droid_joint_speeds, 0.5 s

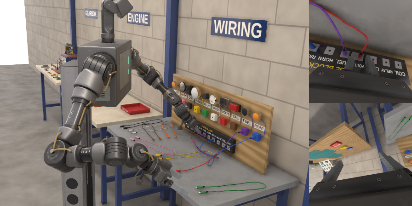R joints -18 37 33 115 -58 -20 52, 448 -474 233, 80 22 -57, -27 96 0, 110. L joints 27 60 -66 91 -14 -52 114, 503 536 74, 52 38 -77, -59 81 0, 30. Torso joints 936. Base. Camera 479 -1631 865, -12 96 -27, 99 13 3

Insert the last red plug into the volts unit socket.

[0.00, 0.00, 0.00, 0.00, 0.00, 0.00, 0.00, 0.00, -0.12, 0.20, -0.07, 0.54, 0.18, -0.18, -0.15, 0.73, 0.000, 0.000, 0.000, 0.000]
